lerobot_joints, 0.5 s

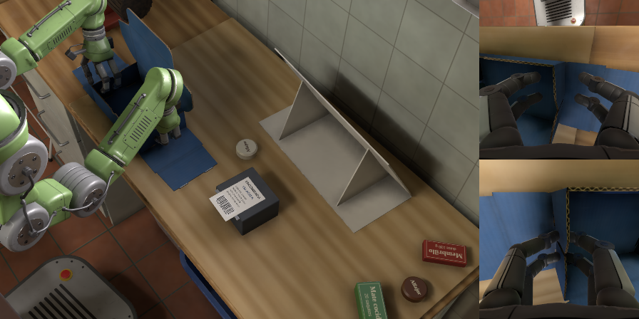R joints -5 -15 63 62 64 -134 -21, 496 -100 41, 5 24 -97, 16 96 24, 0, tips 18 -5 142, 18 10 140, -18 9 139, -18 -5 137. L joints 0 -2 77 24 72 -146 -36, 499 139 57, -22 -22 -95, 11 96 -25, 54, tips 19 36 138, 18 -35 136, -18 -35 136, -18 33 135. Torso joints 754. Base. Camera -92 -913 1298, 43 39 -82, 67 -75 0
{"right_j1.pos": -5.4, "right_j2.pos": -15.4, "right_j3.pos": 63.5, "right_j4.pos": 62.5, "right_j5.pos": 63.6, "right_j6.pos": -134.1, "right_j7.pos": -20.8, "right_grip.pos": 0, "right_thumb_x.pos": 18.2, "right_thumb_y.pos": -5.1, "right_thumb_z.pos": 142.3, "right_index_x.pos": 18.4, "right_index_y.pos": 9.9, "right_index_z.pos": 140.0, "right_middle_x.pos": -18.4, "right_middle_y.pos": 9.2, "right_middle_z.pos": 138.7, "right_ring_x.pos": -18.4, "right_ring_y.pos": -5.2, "right_ring_z.pos": 137.4, "left_j1.pos": -0.5, "left_j2.pos": -1.7, "left_j3.pos": 76.6, "left_j4.pos": 24.4, "left_j5.pos": 72.2, "left_j6.pos": -145.9, "left_j7.pos": -35.5, "left_grip.pos": 43, "left_thumb_x.pos": 18.7, "left_thumb_y.pos": 35.7, "left_thumb_z.pos": 138.2, "left_index_x.pos": 18.4, "left_index_y.pos": -34.7, "left_index_z.pos": 135.8, "left_middle_x.pos": -18.4, "left_middle_y.pos": -35.0, "left_middle_z.pos": 136.5, "left_ring_x.pos": -18.4, "left_ring_y.pos": 33.4, "left_ring_z.pos": 134.7, "t1.pos": 753.9, "forward.pos": 0.0, "left.pos": 0.0, "turn_left.pos": 0.0}

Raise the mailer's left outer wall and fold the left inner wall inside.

{"right_j1.pos": -5.3, "right_j2.pos": -14.0, "right_j3.pos": 60.6, "right_j4.pos": 61.6, "right_j5.pos": 62.1, "right_j6.pos": -131.7, "right_j7.pos": -22.8, "right_grip.pos": 0, "right_thumb_x.pos": 18.0, "right_thumb_y.pos": 2.8, "right_thumb_z.pos": 137.9, "right_index_x.pos": 18.4, "right_index_y.pos": -0.7, "right_index_z.pos": 135.0, "right_middle_x.pos": -18.4, "right_middle_y.pos": -7.6, "right_middle_z.pos": 130.6, "right_ring_x.pos": -18.4, "right_ring_y.pos": 8.5, "right_ring_z.pos": 131.1, "left_j1.pos": 5.0, "left_j2.pos": -7.3, "left_j3.pos": 82.6, "left_j4.pos": 33.4, "left_j5.pos": 70.8, "left_j6.pos": -144.6, "left_j7.pos": -42.5, "left_grip.pos": 38, "left_thumb_x.pos": 18.6, "left_thumb_y.pos": 33.0, "left_thumb_z.pos": 131.7, "left_index_x.pos": 18.4, "left_index_y.pos": -30.7, "left_index_z.pos": 130.8, "left_middle_x.pos": -18.4, "left_middle_y.pos": -31.0, "left_middle_z.pos": 130.5, "left_ring_x.pos": -18.4, "left_ring_y.pos": 31.8, "left_ring_z.pos": 130.3, "t1.pos": 753.1, "forward.pos": 0.0, "left.pos": -0.1, "turn_left.pos": 0.0}
